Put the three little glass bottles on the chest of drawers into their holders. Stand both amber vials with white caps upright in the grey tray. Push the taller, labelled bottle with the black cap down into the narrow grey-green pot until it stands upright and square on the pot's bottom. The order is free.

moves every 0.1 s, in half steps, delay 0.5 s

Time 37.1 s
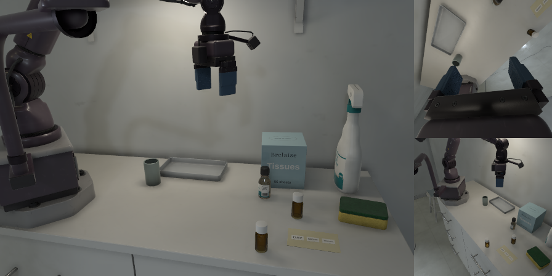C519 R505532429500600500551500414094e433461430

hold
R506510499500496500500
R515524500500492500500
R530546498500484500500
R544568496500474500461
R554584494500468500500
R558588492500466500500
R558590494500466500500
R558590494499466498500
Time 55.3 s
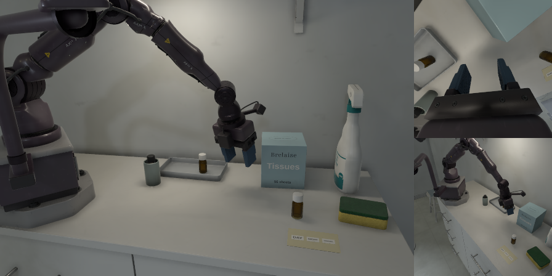C519 R524580432524595519572496431054e456487417

R550506445510516489500
R530510465508510492500
R513508485
hold
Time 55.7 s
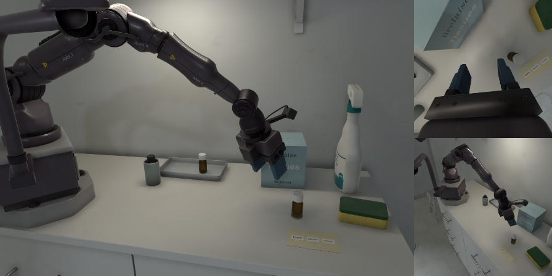C519 R540580413537589525559498420054e458500405

R501500502
hold
hold
hold
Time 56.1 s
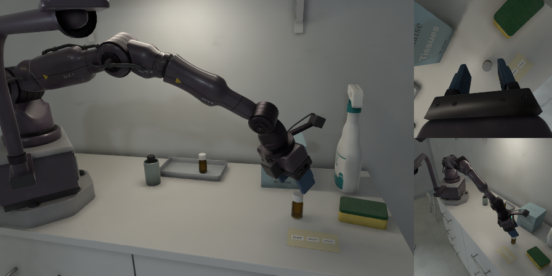C519 R549581402545585527551500414054e460510402

R501520502
R501540502
R500542500
R500532500
R500520500
R500512500
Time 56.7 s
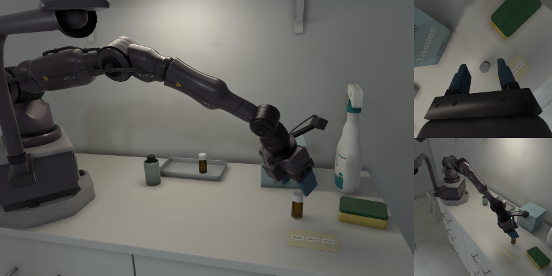C519 R550581402546585527551500414054e460511402

R500506500
hold
hold
R500500500500502500460
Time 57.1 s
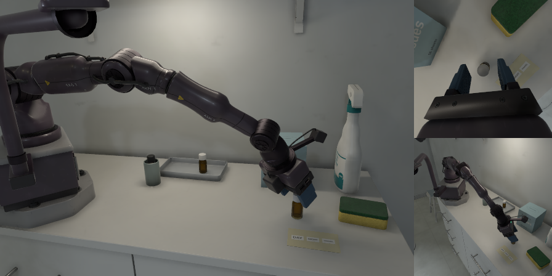C519 R550590403546585527551500414054e461517402

R502500499500502500460
R500500500500500500460
R500500500500498500473
hold
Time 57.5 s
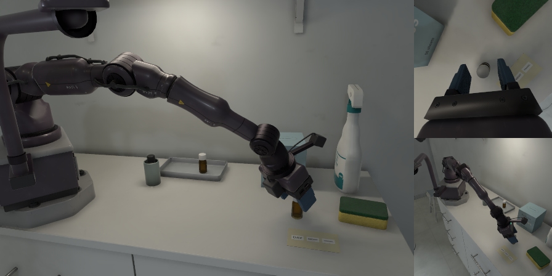C519 R550591403546585527551500414054e461517402

hold
hold
hold
R498482501
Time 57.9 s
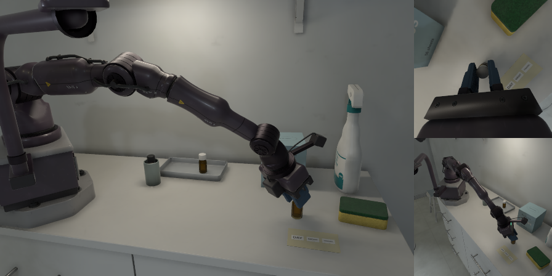C519 R550591403546585527551500414021e461517402

R493462503
R473450514500502500500
R448448530500504500500
R426460541e463390501
R415476551501502502500e463402514
R411490555501504502500e464418518
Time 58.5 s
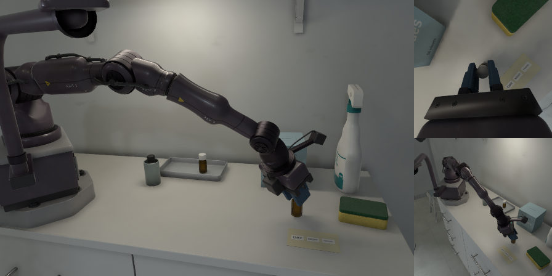C519 R549587403546585527551500414021e460513402

R412496559501504502500
R414500562500504500500
R415500566500504500500
R419500569501504502500
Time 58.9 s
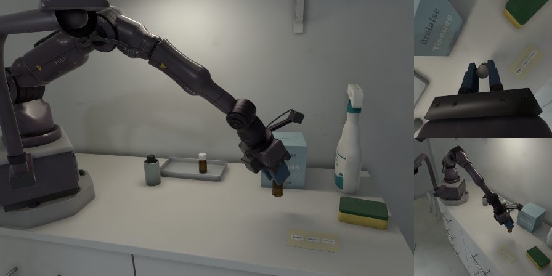C519 R535578411547584526549500413021e453491402

R422500570501504502500
R423502573500504500500
R427500576500504500500
R430500579501504502500e498478540
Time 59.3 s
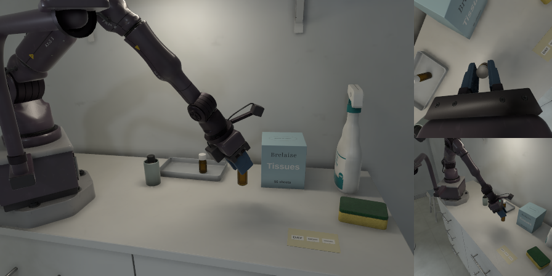C519 R516578424548584524546500411021e445479403

R433500580501504502500
R435502581500504500500
R436504583500504500500
R441508583500504500500
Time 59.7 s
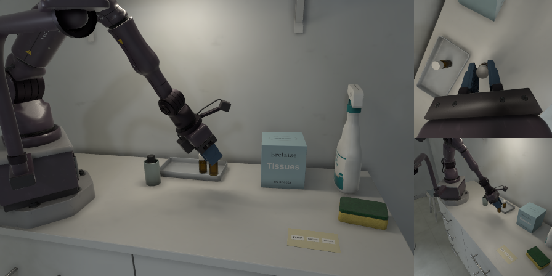C519 R499578440549584523543500409021e442474406

R446514581e522512554
R460520562501502502500e527522541
R476524539e527526525
R491516519e516518512
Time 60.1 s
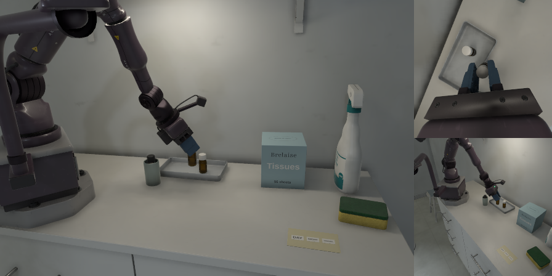C519 R485578458549585521539500408021e443471417

R498506505500500500500e506508504
R500500500e502502499
hold
hold
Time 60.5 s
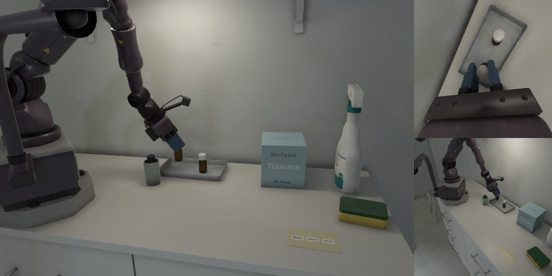C519 R476582471549585520538500407021e448474426

R500514500
R500528500
R500530500
R500524500
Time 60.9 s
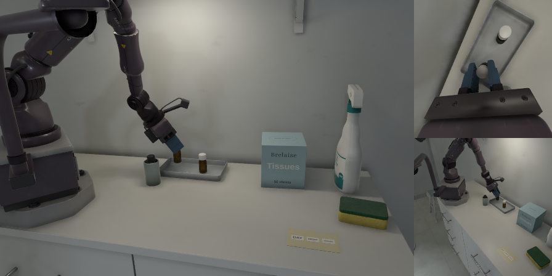C519 R475583472549585520538500407021e449475427

R500514500
R500508500
R500504500
R500502500500500500525
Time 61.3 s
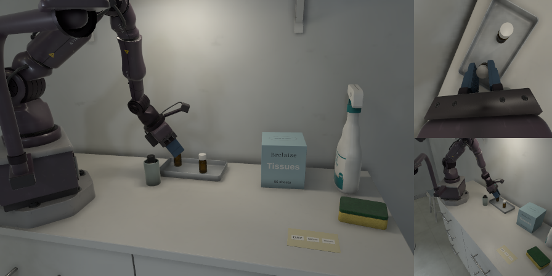C519 R475587472549585520538500407021e453480426

hold
hold
hold
hold
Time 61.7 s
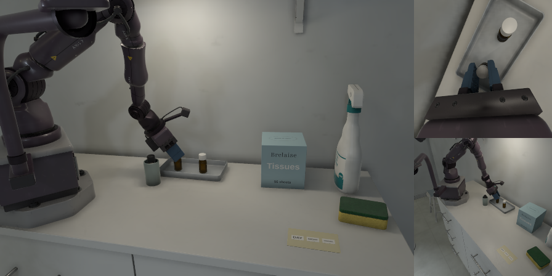C519 R475590472549585520538500407021e454482427

hold
R500488500
R500472500
R500450500
R500432500500500500540e446434502
R500424500500500500540
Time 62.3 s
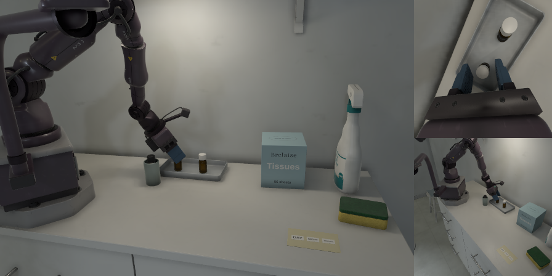C519 R475590472549585520538500407046e454482427

R500428500500500500540
R501444502500500500527
R501464502
R502482499
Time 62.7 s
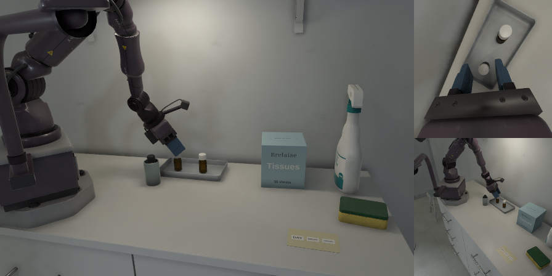C519 R475580472549585520538500407046e446472427

hold
R500500500
hold
hold
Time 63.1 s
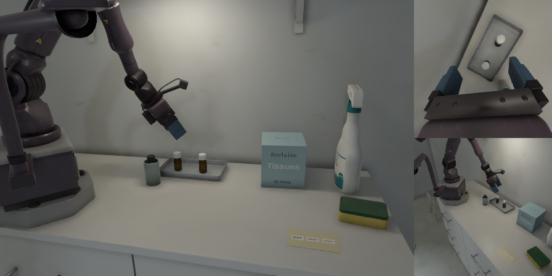C519 R475567472549585520538500407094e433461430

hold
hold
hold
hold
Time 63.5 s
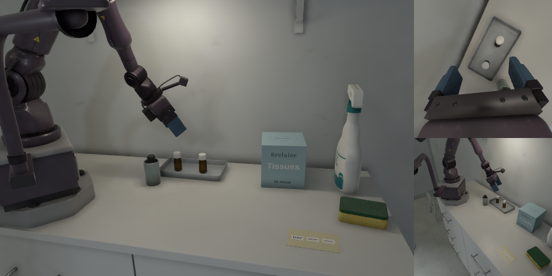C519 R475567472549585520538500407094e432460430

hold
hold
hold
hold
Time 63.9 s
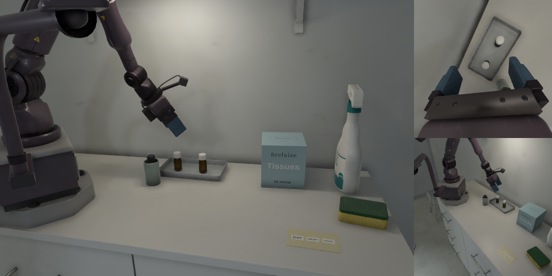C519 R475567472549585520538500407094e432460430

hold
hold
hold
hold
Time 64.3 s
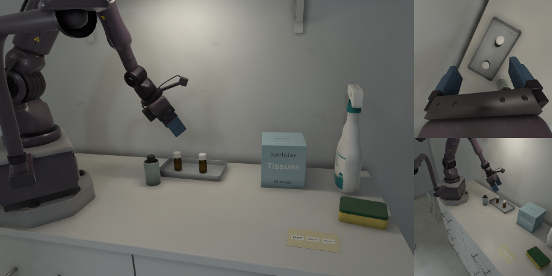C519 R475567472549585520538500407094e432460430

done
